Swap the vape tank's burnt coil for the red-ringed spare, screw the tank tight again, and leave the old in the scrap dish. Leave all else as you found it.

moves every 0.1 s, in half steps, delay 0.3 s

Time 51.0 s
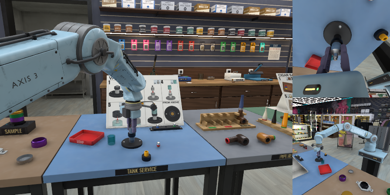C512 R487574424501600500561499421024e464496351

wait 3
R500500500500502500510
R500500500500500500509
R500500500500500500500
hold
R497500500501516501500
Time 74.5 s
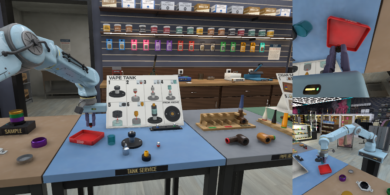C512 R435574436500600500401500485013e421498359

R500500500
hold
hold
hold
R500520500
R500538500
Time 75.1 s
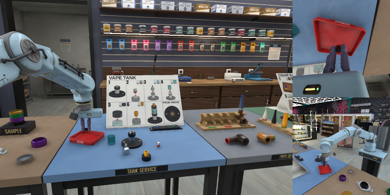C512 R433578436500600500401500485013e420501360

R500536500
R501524499
R500512500
R500508500
hold
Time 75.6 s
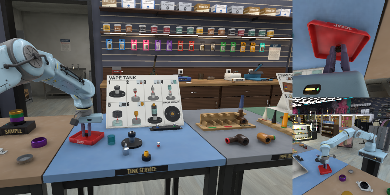C512 R433584436500600500401500485013e420504361

hold
R500502500500500500514
hold
hold
hold
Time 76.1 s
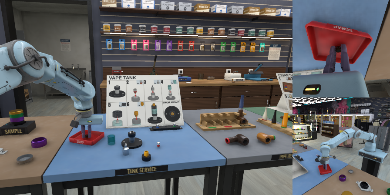C512 R433585436500600500401500485014e420505361

R500498500
R497496500
R494492500
R496480499
R504466499
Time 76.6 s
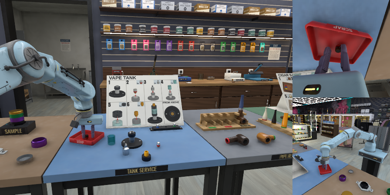C512 R433585436500600500401500485027e420505361

R535454493
R569450485
R599460478500498500500
R616476476
R622488476
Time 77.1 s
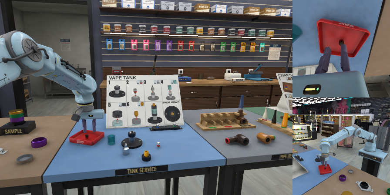C512 R439576434500600500401500485027e423498359

R623492475
R625496473500498500500
R623500475
R625504476501498499500
R625506476
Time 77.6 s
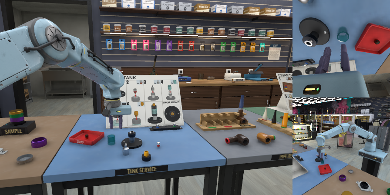C512 R472572427500600500401500483027e442494357

R618512474500498500500
R611520476
R584528483
R554532489
R524524496
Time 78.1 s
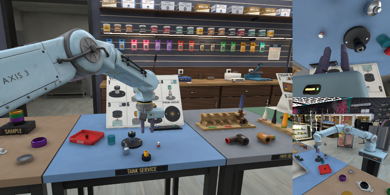C512 R504574420500600500402500482027e463503354

R507510499
hold
hold
hold
hold
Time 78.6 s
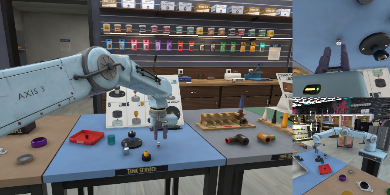C512 R512579419500600500402500482027e468509353

hold
R499516501500498500500
R499532501
R499534501
R500522500
R501512499
R503508500500500500491
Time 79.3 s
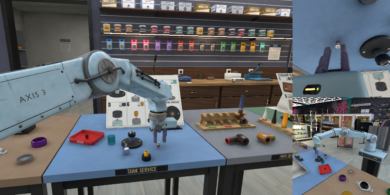C512 R511584419500600500402500481027e468512353

R504502501
R503500500500500500484
hold
hold
hold
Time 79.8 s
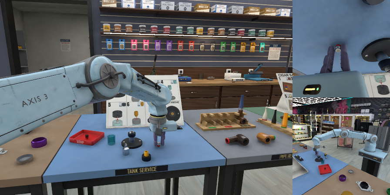C512 R512586419500600500402500481014e469513353

R500488500500500500497
R499474501500500500497
R494448503500502500497
R482430504500502500497
R452422511500502500497e456440504
R421434519500502500497
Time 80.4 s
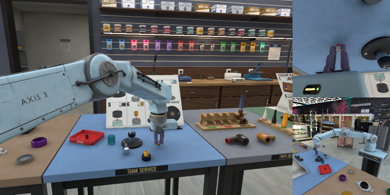C512 R512582419500600500402500481013e468510353

R402462526500502500506
R401486524
R419506517
R442516512499502499500
R473514507
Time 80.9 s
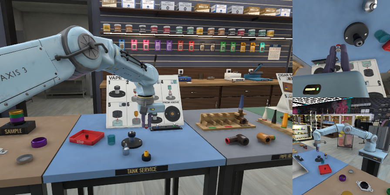C512 R494567424500600501401500483013e454496355

hold
R501502499
hold
hold
hold
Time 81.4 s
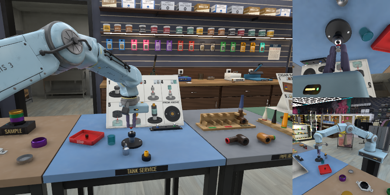C512 R484569426501600500401501484013e449496356

hold
R501510501
R503520503
R503522503
R501514501
R500508500501500501500
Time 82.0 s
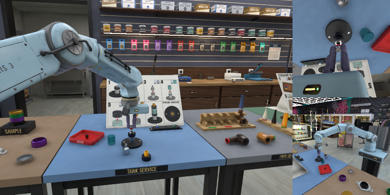C512 R484572426501600500401501484013e449497356

R500508500
hold
hold
R500504500499500501514
hold
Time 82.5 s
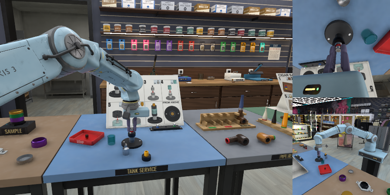C512 R484574426500600501401500484013e449498357

R500502500500500500500
hold
R497498500
R496496501
R494486500
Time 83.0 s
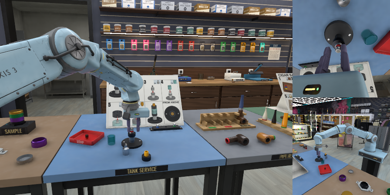C512 R484574426500600500401500484027e450499357

R499476499
R496470484
R489474455500502500500
R481480432
R480498419499502499500
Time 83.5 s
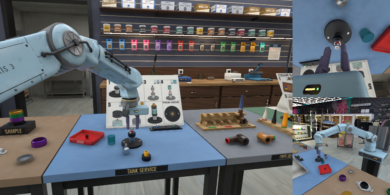C512 R483570425500600500401500484027e448494355

R480520419499502499509
R484534440500502500500
R488538470500502500500
R496528490
R499512499
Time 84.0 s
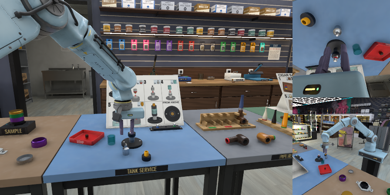C512 R478571406500600501401500486034e443476347

hold
R500500500
hold
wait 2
R503526500
R504550499
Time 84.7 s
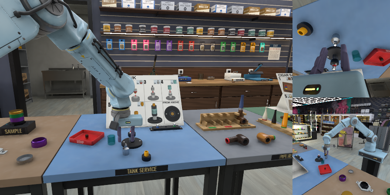C512 R477575405500600500401500487036e443477348

R503552500499502501500
R500536500
R500522500500500500500
R503512500500500500493
R504504501
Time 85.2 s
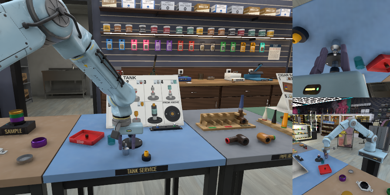C512 R478584405500600500401500487036e444483351

R503500500500500500484
hold
hold
hold
R500500500500500500493
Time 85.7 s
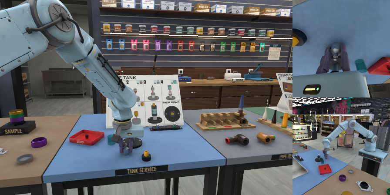C512 R478586405500600500401500487024e445484351

R500500500500500500504
hold
hold
hold
hold
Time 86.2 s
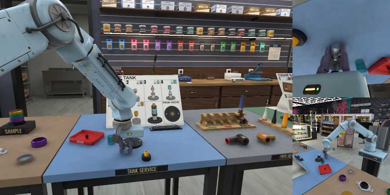C512 R478586405500600500401499487024e445484351

R500488500e492494500
R501474499500492500500
R503460497501452499500
R504448496501412499500
R508434503500392500500
R511430517501390501500
R517440537501392501500
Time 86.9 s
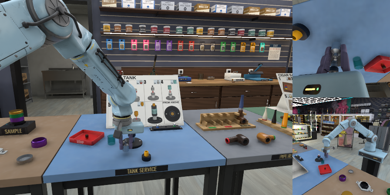C512 R479580405500600500407500464024e447478348

R521456553501396501500
R521476561501398501500
R521494558501400501500
R518508550503400500500e542564517
R515516538503400500500e552562508
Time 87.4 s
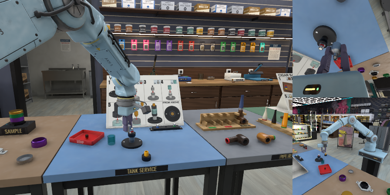C512 R483565413500600500481500402024e458480346

R514514526503418500500e547552502
R508508511500460500500e527530499
R500504503500488500500e511510497
hold
hold
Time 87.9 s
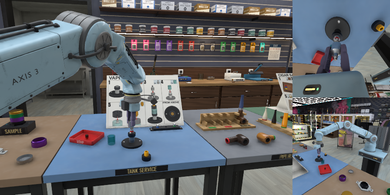C512 R487567424500600500560500420024e468494348

hold
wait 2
R500514500
R501526501
R501528501
R500518500
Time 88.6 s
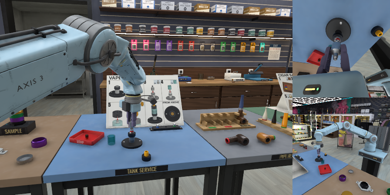C512 R487567424500600500561500421024e469495348

R499512499
R500508500500506500500
R494504500500542500500
R492502497500580500500
R489502497500598500500
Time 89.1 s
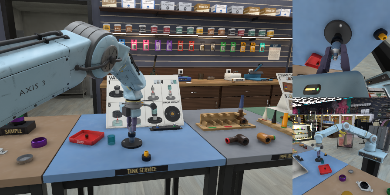C512 R487573424500600500561499421024e469497349

R489502500499600501500
R487502501499602501500
R489502503497604500500
R489502506497606500500
R490502507497608500500
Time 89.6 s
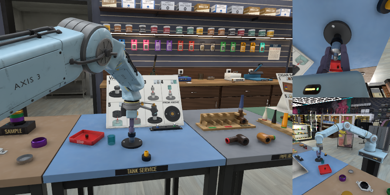C512 R485573423500600500489500401024e465494350

R491502508497608500500
R493502510497608500500
R494502511499610501500
R497502511499610501500
R500502511497610503500
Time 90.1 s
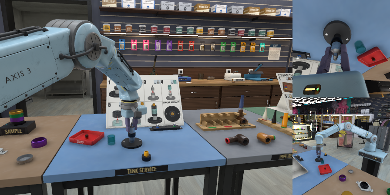C512 R483573425500600501410501457024e458495353

R501502510497608503500
R504502510499610501500
R506502509499610501500
R507502507499610501500
R508504506499610501500
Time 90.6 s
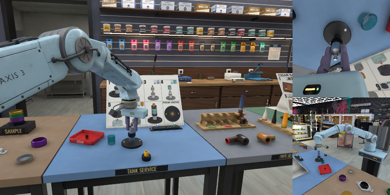C512 R483573428500600500416500555024e453499356

R508504503499610501500
R510504502499610501500
R508504500499608501500
R509504497499610501500
R507504496499610501500
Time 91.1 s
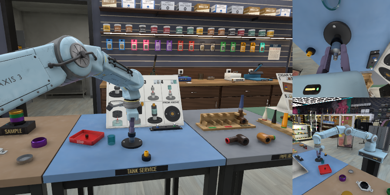C512 R486573429500600500504500600024e451504358

R506504494499608501500
R504504493499610501500
R503504492499612501500
R500504492499610501500
R499504490499610501500
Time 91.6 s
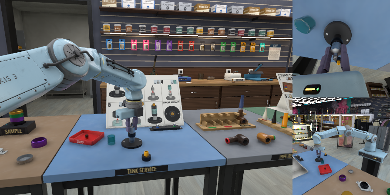C512 R488573428500600500588500548024e448505359

R496504490499610501500
R494504491499602501500
R496504496499576501500
R496502499499550501500
R497502500499536501500
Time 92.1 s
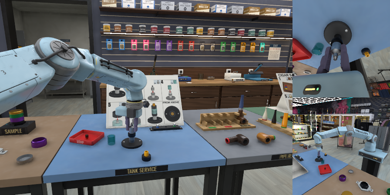C512 R488573425500600500586500450024e441505360

R497502500500534500500
R497504500500534500500
R499504499500534500500e487514507
R497504500500528500500e480522508
hold
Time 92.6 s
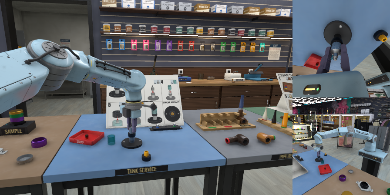C512 R487573424500600500556500417024e438506361

hold
hold
R500500500500500500500
hold
hold
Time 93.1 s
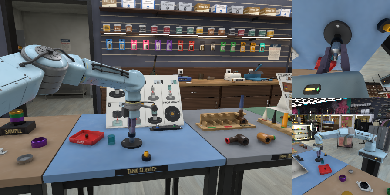C512 R487573424500600500542500409024e436508362

hold
R500500500500500500510
R500500500500500500509
hold
hold
R501500501500486500500
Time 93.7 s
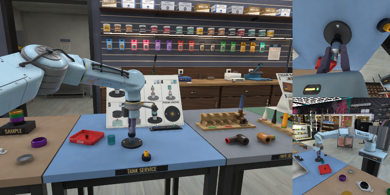C512 R487573424500600500542500409031e436508362

R506500503500446500500
R510500504500410500500
R511500509501394501500
R508500511503386500500
R505500514503388500500
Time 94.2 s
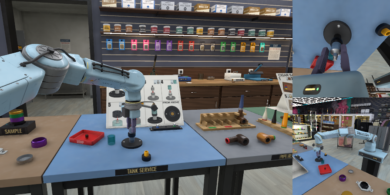C512 R487573424500600500564500423033e438507361

R500500514500390500500
R498500513500392500500
R496500513501390501500
R493498513503390500500
R491500511501390499500
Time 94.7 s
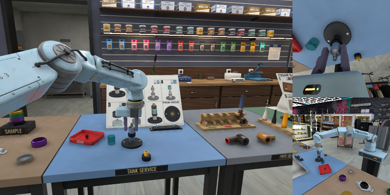C512 R489573427500600500599500517033e446507360

R489500508500390500500
R489500506500390500500
R487500501501392501500
R484500498503392500500
R486500497501390499500
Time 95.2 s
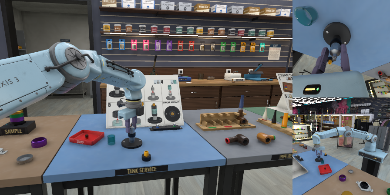C512 R487573430500600500535500593033e450507359

R486498494501390499500
R487498493500390500500
R490500490500390500500
R493500490501390499500
R496500487503390500500
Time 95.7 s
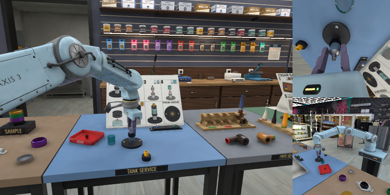C512 R483573429500600500438500579033e451501357

R497500486501390501500
R502500484500390500500
R503500486501392499500
R506498489503390500500
R509500489501390501500
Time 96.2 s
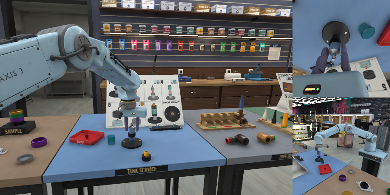C512 R482573426500600500401500487033e456495354

R511500492501394501500
R511500494503394500500
R513500496503394500500
R513500499501396499500
R513500502500398500500
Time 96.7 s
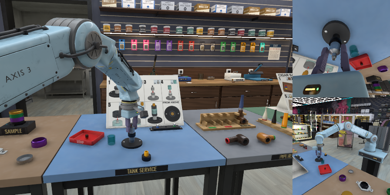C512 R484573423500600500459500409033e463493350

R511500506501400501500
R508500506501414501496
R504500504500454500500
R500502503500486500486
hold
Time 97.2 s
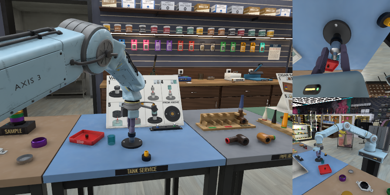C512 R487573424500600500551500414033e468496349

R499500501
hold
R497500500500516500493
R493500499500556500504
R490502498500588500500
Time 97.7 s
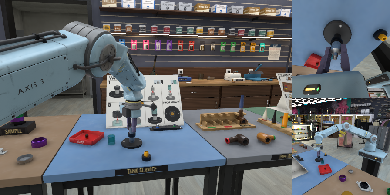C512 R487573424500600500562500421024e468497349

R489502500499600499500
R489502500497602500500
R489502503499606501500
R487502504497606500500
R489502506497606500500
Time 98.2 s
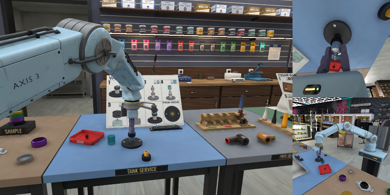C512 R485573423500600500501500400024e464494350

R490502507497608500500
R491502508497610500500
R493502510497610500500
R496502510499610501500
R497502511499610501500
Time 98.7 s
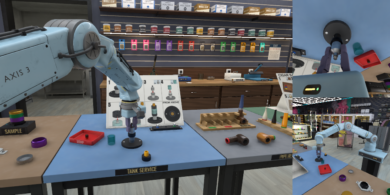C512 R483573425500600501416501446024e457494353

R500502511497610503500
R501502510497610503500
R504502510499608501500
R506502509499610501500
R507502507499610501500
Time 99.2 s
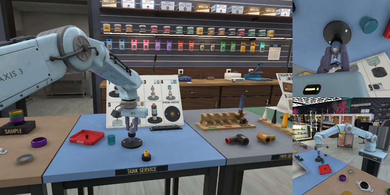C512 R483573428501600500410501544024e452499356

R507502504499612501500
R508502503499612501500
R508502500499608501500
R507502499499610501500
R507502496499612501500
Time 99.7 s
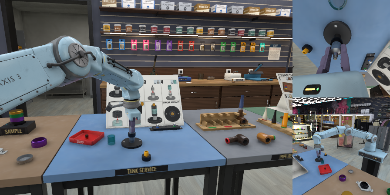C512 R485573429500600500492500600024e450504358

R506504494499610501500
R504504493499610501500
R503504492499608501500
R500504492499610501500
R499504490499610501500e472508508
